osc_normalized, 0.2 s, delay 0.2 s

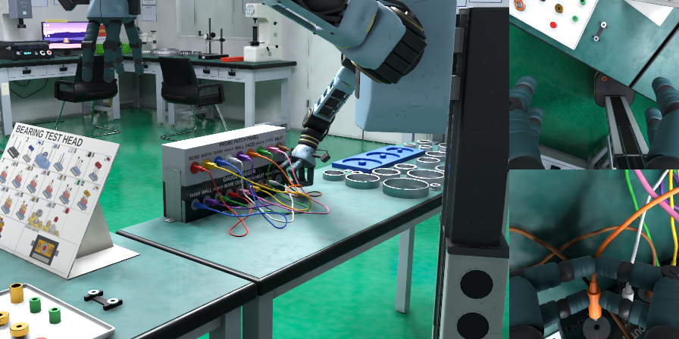R 330 -581 29, 26 43 -86, 46 73 50, 0, tips 19 -5 108, 19 7 109, -19 11 107, -19 -11 107. L 522 226 443, 0 0 -100, 0 -100 0, 112, tips 19 66 131, 19 -66 131, -19 -66 131, -19 66 131. Base. Camera 69 1251 538, 19 -95 -24, -98 -20 0

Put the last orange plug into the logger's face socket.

[0.029, -0.015, 0.001, 0.000, 0.000, 0.000, 0.99, 0.000, 0.000, 0.000, 0.000, 0.000, 0.000, 0.000, 0.000, 0.000, 0.000, 0.000, 0.000, 0.000, 0.000, 0.000, 0.000, 0.000, 0.000, -1.00, 0.000, 0.000, 0.000, 0.000, 0.000, 0.000, 0.000, 0.000, 0.000, 0.000, 0.000, 0.000, 0.000, 0.000, 0.000]
